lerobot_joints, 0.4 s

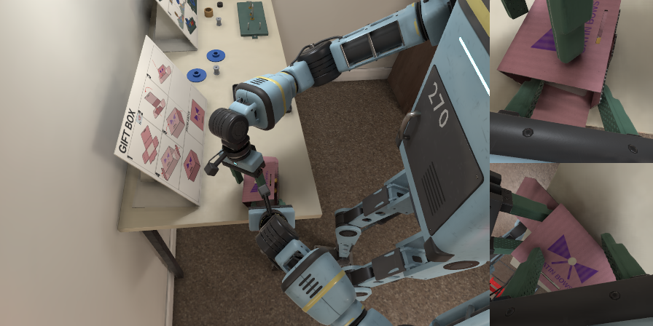R joints 60 11 -62 71 67 -94 -7, 438 -37 842, -28 18 -94, 79 -51 -33, 72. L joints 34 24 -52 92 65 -54 -46, 389 0 797, 7 -71 -70, -99 -11 2, 64. Torso joints 509. Base. Camera 434 380 1574, 3 -55 -83, -100 -6 1
{"right_j1.pos": 60.0, "right_j2.pos": 11.3, "right_j3.pos": -61.8, "right_j4.pos": 70.6, "right_j5.pos": 66.6, "right_j6.pos": -94.3, "right_j7.pos": -7.4, "right_grip.pos": 65, "left_j1.pos": 33.6, "left_j2.pos": 23.7, "left_j3.pos": -52.3, "left_j4.pos": 92.0, "left_j5.pos": 65.0, "left_j6.pos": -54.4, "left_j7.pos": -46.3, "left_grip.pos": 59, "t1.pos": 508.5, "forward.pos": 0.0, "left.pos": 0.0, "turn_left.pos": 0.0}

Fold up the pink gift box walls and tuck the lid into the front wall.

{"right_j1.pos": 59.2, "right_j2.pos": 12.1, "right_j3.pos": -62.0, "right_j4.pos": 72.3, "right_j5.pos": 66.1, "right_j6.pos": -94.2, "right_j7.pos": -5.8, "right_grip.pos": 65, "left_j1.pos": 34.0, "left_j2.pos": 23.2, "left_j3.pos": -52.5, "left_j4.pos": 91.0, "left_j5.pos": 64.9, "left_j6.pos": -55.1, "left_j7.pos": -45.8, "left_grip.pos": 58, "t1.pos": 507.1, "forward.pos": 0.0, "left.pos": -0.2, "turn_left.pos": 0.0}
